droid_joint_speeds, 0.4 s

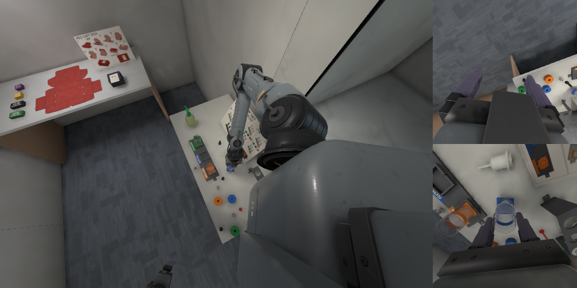R joints 37 64 -120 108 -11 -38 6, 117 -338 150, 0 0 -100, -97 -23 0, 49. L joints -20 2 -3 122 3 -103 1, 314 235 314, 0 0 -100, 0 -100 0, 94. Torso joints 761. Base. Head -80 66. Camera 170 -58 1071, 7 -40 -91, -98 -18 0

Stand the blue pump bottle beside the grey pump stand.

[0.30, 0.10, 0.05, -0.17, -0.32, 0.35, -0.52, 0.52, 0.00, 0.00, 0.00, 0.00, 0.00, 0.00, 0.00, 0.00, 0.000, 0.000, 0.000, 0.000, 0.00, 0.00]
